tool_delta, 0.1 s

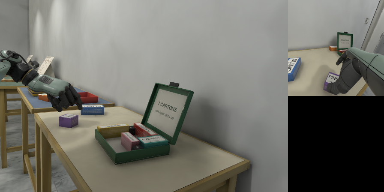R -287 197 795, 30 86 40, 94 -21 -26, 50, tips 20 9 148, 19 103 150, 8 53 89, -13 48 80. Base. Camera 274, 1 16 99, 100 -7 0

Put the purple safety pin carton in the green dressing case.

R499495503501501498500t500501500i500500500m499500499r500500500 B500500500
